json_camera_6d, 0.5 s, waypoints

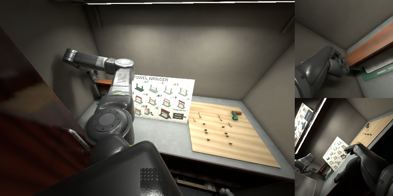R 196 312 261, -68 -53 51, 73 -47 49, 96, tips 15 -12 123, 21 106 124, 4 106 125, -13 107 122, -28 104 102. L -385 -137 731, -8 74 67, -16 66 -74, 12, tips 16 -27 125, 15 -63 125, 7 -44 63, -10 -43 56, -22 -42 51. Base. Head 63 41. Camera 588, 0 -75 -66
{"right": {"position": [0.196, 0.312, 0.261], "rotation": [0.018, -0.705, -0.709, 0.732, -0.474, 0.490], "gripper": 0.096, "thumb": [0.015, -0.012, 0.123], "index": [0.021, 0.106, 0.124], "middle": [0.004, 0.106, 0.125], "ring": [-0.013, 0.107, 0.122], "little": [-0.028, 0.104, 0.102]}, "left": {"position": [-0.385, -0.137, 0.731], "rotation": [0.984, 0.167, -0.064, -0.159, 0.655, -0.739], "gripper": 0.012, "thumb": [0.016, -0.027, 0.125], "index": [0.015, -0.063, 0.125], "middle": [0.007, -0.044, 0.063], "ring": [-0.010, -0.043, 0.056], "little": [-0.022, -0.042, 0.051]}, "base": [0.000, 0.000, 0.000], "head": [1.100, 0.720]}

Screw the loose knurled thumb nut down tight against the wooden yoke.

{"right": {"position": [0.195, 0.312, 0.261], "rotation": [0.019, -0.705, -0.709, 0.732, -0.473, 0.490], "gripper": 0.096, "thumb": [0.015, -0.012, 0.123], "index": [0.021, 0.106, 0.124], "middle": [0.004, 0.106, 0.125], "ring": [-0.013, 0.107, 0.122], "little": [-0.028, 0.104, 0.102]}, "left": {"position": [-0.388, -0.137, 0.732], "rotation": [0.984, 0.166, -0.063, -0.158, 0.654, -0.740], "gripper": 0.015, "thumb": [0.016, -0.024, 0.125], "index": [0.015, -0.066, 0.125], "middle": [0.007, -0.045, 0.063], "ring": [-0.011, -0.043, 0.056], "little": [-0.022, -0.042, 0.051]}, "base": [0.000, 0.000, 0.000], "head": [1.099, 0.720]}
